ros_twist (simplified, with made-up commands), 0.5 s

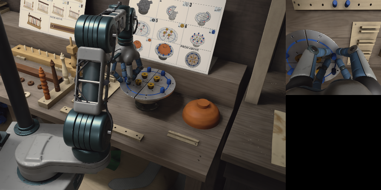R 278 410 132, 0 0 -100, -38 92 0, 32, tips 0 -25 157, 24 0 157, 0 26 157, -25 0 157. Base. Camera 424 -576 786, -6 80 -60, 100 8 0

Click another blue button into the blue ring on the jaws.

twist: {linear: {x: -0.006, y: -0.007, z: 0.041}, angular: {x: 0.02, y: -0.01, z: 0.02}}
gripper: {position: 0.032}
thumb: {thumb_x: 0.000, thumb_y: 0.000, thumb_z: 0.000}
index: {index_x: 0.000, index_y: 0.000, index_z: 0.000}
middle: {middle_x: 0.000, middle_y: -0.005, middle_z: 0.000}
ring: {ring_x: 0.002, ring_y: 0.000, ring_z: 0.001}
cmd_vel: {linear: {x: 0.000, y: 0.000}, angular: {z: 0.000}}
